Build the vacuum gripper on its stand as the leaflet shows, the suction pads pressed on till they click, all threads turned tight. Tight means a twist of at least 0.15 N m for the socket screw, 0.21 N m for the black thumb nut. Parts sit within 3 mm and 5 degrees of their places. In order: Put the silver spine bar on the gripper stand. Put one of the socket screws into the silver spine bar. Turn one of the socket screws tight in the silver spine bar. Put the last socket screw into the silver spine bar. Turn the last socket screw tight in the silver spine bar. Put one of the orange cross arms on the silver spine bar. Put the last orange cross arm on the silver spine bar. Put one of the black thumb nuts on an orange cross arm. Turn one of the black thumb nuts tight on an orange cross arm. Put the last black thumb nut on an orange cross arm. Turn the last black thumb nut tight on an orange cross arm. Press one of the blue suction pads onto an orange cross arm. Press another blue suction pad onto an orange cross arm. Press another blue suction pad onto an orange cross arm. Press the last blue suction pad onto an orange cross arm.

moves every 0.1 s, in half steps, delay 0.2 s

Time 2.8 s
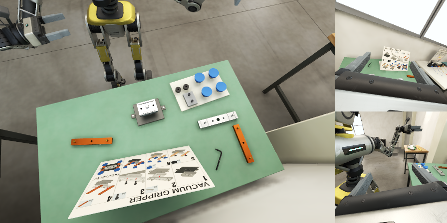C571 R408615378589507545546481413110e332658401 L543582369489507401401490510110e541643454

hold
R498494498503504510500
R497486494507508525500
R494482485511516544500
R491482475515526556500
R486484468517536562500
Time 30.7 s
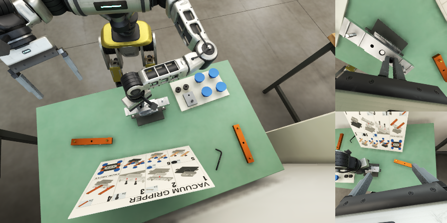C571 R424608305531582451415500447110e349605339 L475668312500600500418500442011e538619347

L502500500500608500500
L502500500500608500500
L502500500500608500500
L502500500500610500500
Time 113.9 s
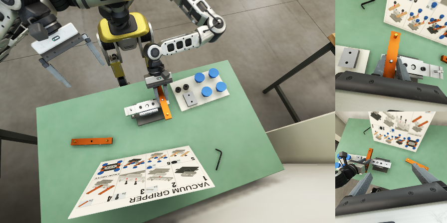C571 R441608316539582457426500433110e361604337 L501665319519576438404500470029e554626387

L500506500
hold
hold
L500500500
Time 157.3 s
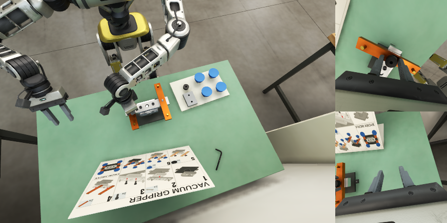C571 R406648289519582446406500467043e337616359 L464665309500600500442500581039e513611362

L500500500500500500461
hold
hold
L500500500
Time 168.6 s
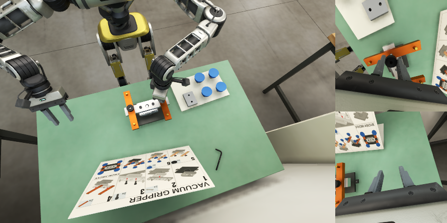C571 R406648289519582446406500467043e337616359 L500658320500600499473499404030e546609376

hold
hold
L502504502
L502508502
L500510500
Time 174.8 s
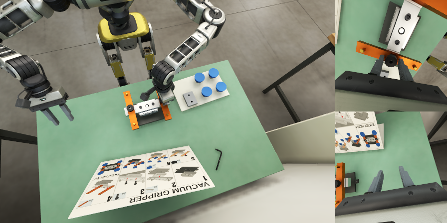C571 R406648289519582446406500467043e337616359 L500664320500600500448500586038e546610376

L500500500500384500500
L500500500500384500500
L500500500500384500500
L500500500500384498500
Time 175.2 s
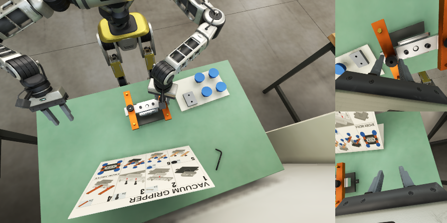C571 R406648289519582446406500467043e337616359 L500664320500600500401500514038e546611376

L500500500500384498500
L498500500500384500500e500496500
L500500500500392500461
L500500500500432500500
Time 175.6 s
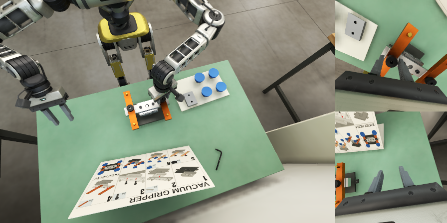C571 R406648289519582446406500467043e337616359 L500664320500600500426500433038e546612376

hold
hold
L502500502500508500500
L502502502500550500500
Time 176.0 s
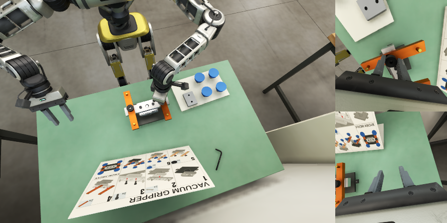C571 R406648289519582446406500467043e337616359 L500664320500600500470500405030e546611376

L502502502500594500500
L502502502500614500500
L502502502500618500500
L502502502500618500500
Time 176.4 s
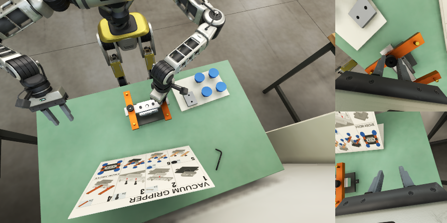C571 R406648289519582446406500467043e337616359 L500664320500600500438500421030e546611376

L502502502500620500500
L502502502500620500500
L502502502500618500500
L502502502500618500500
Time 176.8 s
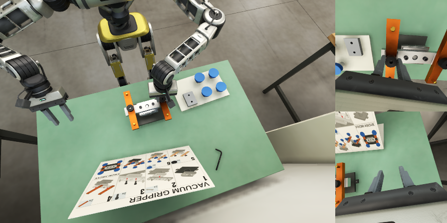C571 R406648289519582446406500467043e337616359 L500664320500600500400500498030e546611376

L502502502500620500500
L500502502500620500500
L500502502500618500500
L500502502500618500500
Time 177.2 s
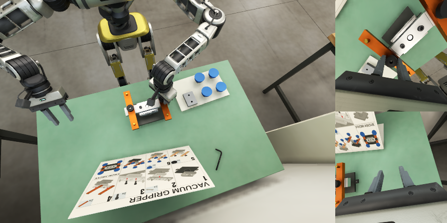C571 R406648289519582446406500467043e337616359 L500664320500600500436500576030e546610376

L502502502500620500500
L502502502500620500500
L500502502500618500500
L500502502500618500500
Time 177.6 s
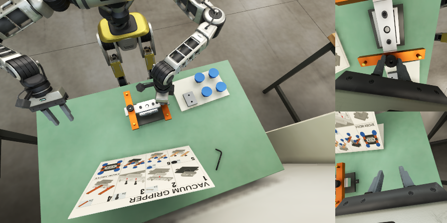C571 R406648289519582446406500467043e337616359 L500664320500600500519500598030e546610376

L500502502500620500500
L500502502500620500500
L502502502500618500500
L502502502500618500500
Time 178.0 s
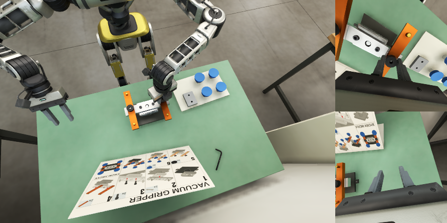C571 R406648289519582446406500467043e337616359 L500664320500600500582500557030e546609376

L502502502500612500500
L502502502500570500500
L502500502500526500500
hold
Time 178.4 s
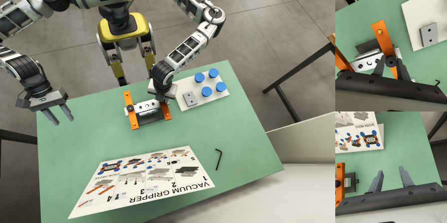C571 R406648289519582446406500467043e337616359 L500664320500600500593500464030e546609376

hold
L502500502500498500510
L502500502500490500509
L500500500500450500500
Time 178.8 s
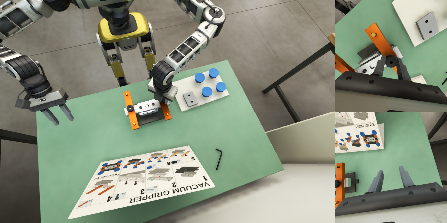C571 R406648289519582446406500467043e337616359 L500664320500600500589500454030e546609376

L498500498500406500500
L498500500500388500500
L500500500500384500500
L500502500500384502500e504496502
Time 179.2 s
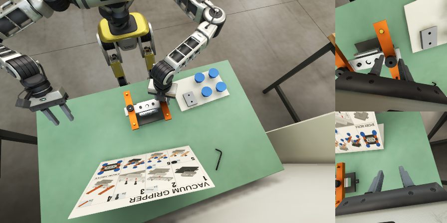C571 R406648289519582446406500467043e337616359 L500664320500600500598500480039e546609376

L500502500500384502500
L502498500500384500500
L500498500500384500500
L500500500500384500500
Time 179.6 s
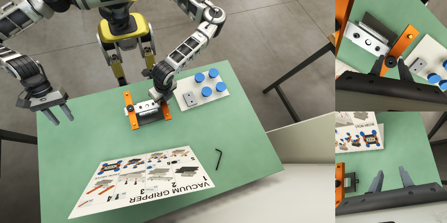C571 R406648289519582446406500467043e337617358 L500665320500600500571500571039e546609376

L500500500500384500500
L500500500500384500500
L500500500500384500500
L500500500500384500500
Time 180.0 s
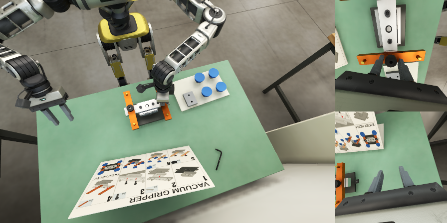C571 R406648289519582446406500467043e337617358 L500664320500600500501500600039e546609376

L500500500500384500500
L500500500500384500500
L500500500500384500500
L500500500500384500500
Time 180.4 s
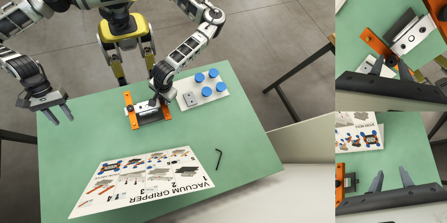C571 R406648289519582446406500467043e337617358 L500664320500600500417500555039e546610376

L500500500500384500500
L500502500500384500500
L500502500500384500500
L500500500500384500500
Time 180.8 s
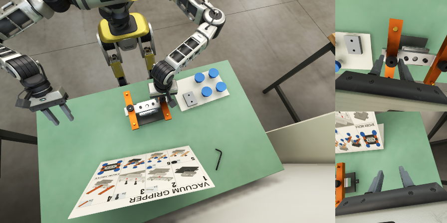C571 R406648289519582446406500467043e337617358 L500664320500600500402500481039e546611376

L500498500500392500461
L500500500500434500500
L498500500500478500500
L500500502
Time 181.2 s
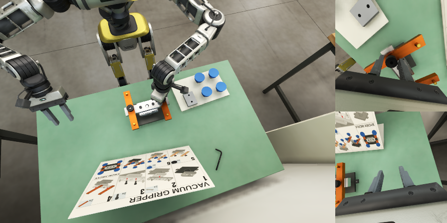C571 R406648289519582446406500467043e337617358 L500664320500600500451500413039e546612376

L500500502502508500500
L500500502502548500500
L500500502500594500500
L500500502500614500500
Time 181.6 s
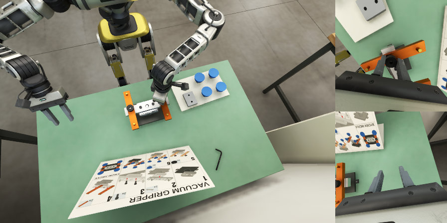C571 R406648289519582446406500467043e337617358 L500664320500600500467500406030e546612376

L500500502500618500500
L500500502500618500500
L500500502500618500500
L502500502500618500500
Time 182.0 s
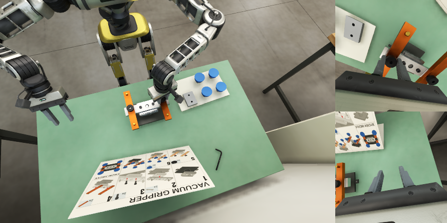C571 R406648289519582446406500467043e337617358 L500664320500600500410500456029e546611376

L502500502500618500500
L502500502500618500500
L502500502500618500500
L502500502500618500500
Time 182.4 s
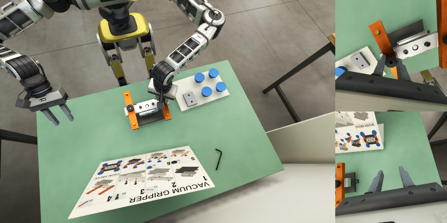C571 R406648289519582446406500467043e337617358 L500664320500600500409500541029e546611376

L502500502500618500500e500492500
L502500502500618500500
L502500502498618500500
L502500502500618500500
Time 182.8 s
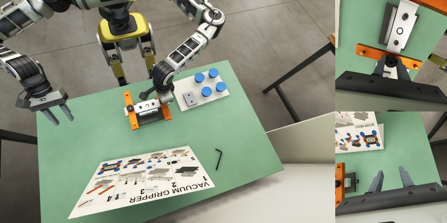C571 R406648289519582446406500467043e337616359 L500664320500600500475500597029e546610376

L502500500500618500500
L502500500500618500500
L502500500500618500500
L502500500500616500500
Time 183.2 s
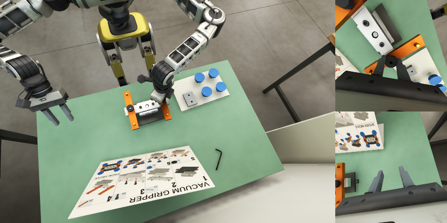C571 R406648289519582446406500467043e337615359 L500664320500600500559500581029e546609376

L502500500500616500500
L502500500500616500500
L502500500500610500500
L500500500500568500500
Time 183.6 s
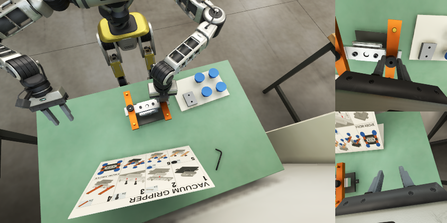C571 R406648289519582446406500467043e337615359 L500664320500600500600500505029e546609376

L500500500500524500500
hold
hold
L500500500500498500510
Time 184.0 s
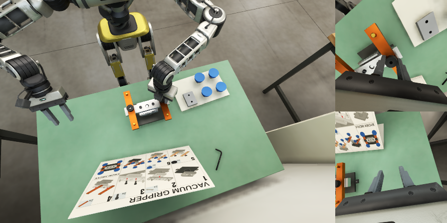C571 R406648289519582446406500467043e337615359 L500665320500600500589500454029e546609376

L500500500500488500500
L500500500500448500500
L500500500500406500500
L500500500500388500500
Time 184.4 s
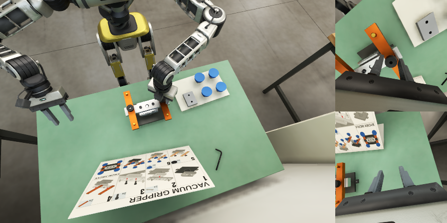C571 R406648289519582446406500467043e337615359 L500665320500600500590500457039e546609376

L500500502500384500500
L500500502500384500500
L500500500500384502500
L500500498500384502500e504496502
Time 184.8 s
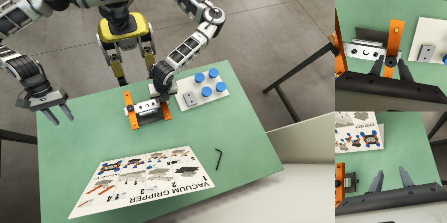C571 R406648289519582446406500467043e337615359 L500664320500600500594500534039e546609376

L500500500500384500500
L500500500500384498500
L498498500500384500500
L500500500500384500500
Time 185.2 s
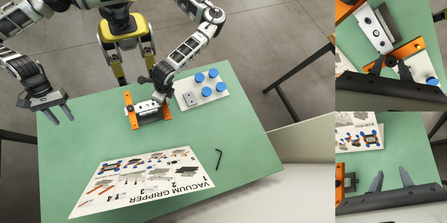C571 R406648289519582446406500467043e337617358 L501665320500600500534500594039e546609376

L502500500500384500500
L500500500500384500500
L500500500500384500500
L500502500500384500500
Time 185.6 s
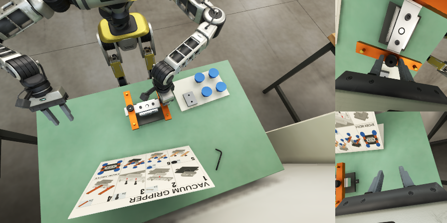C571 R406648289519582446406500467043e337616358 L500664320500600500449500586039e546610376

L500502500500384500500
L500500500500384500500
L500498500500384500500
L500500500500384500500
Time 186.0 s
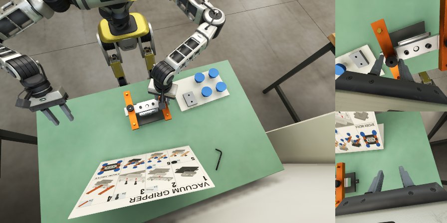C571 R406648289519582446406500467043e337616358 L500665320500600500401500515039e546611376

L500500500500384500500
L500500500500384500500
L500500500500392500460
L500500500500432500500
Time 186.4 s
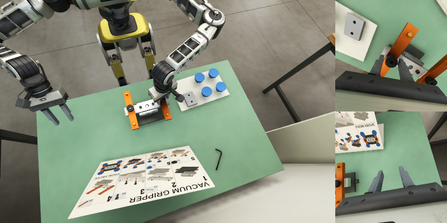C571 R406648289519582446406500467043e337616358 L500665320500600500426500433039e546611376

hold
L502500502502496500500
L502500502502508500500
L502500502500550498500
